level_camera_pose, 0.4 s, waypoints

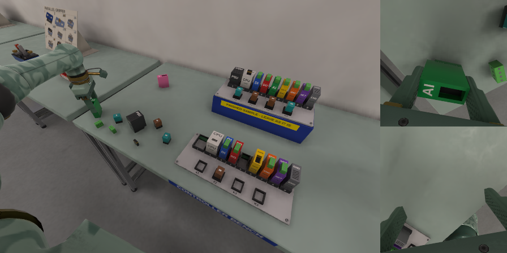R 572 230 88, 0 100 0, 40 0 -92, 110. L -421 431 536, -1 100 -1, 22 0 -98, 56. Base. Head 22 47. Camera 481, 0 73 69, 100 0 0
R643558272500600500540500408110 L395608384499600499522500402056 B500500500 E500500

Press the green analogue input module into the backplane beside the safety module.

L395607384499600499522499402045 B500500501 E497501
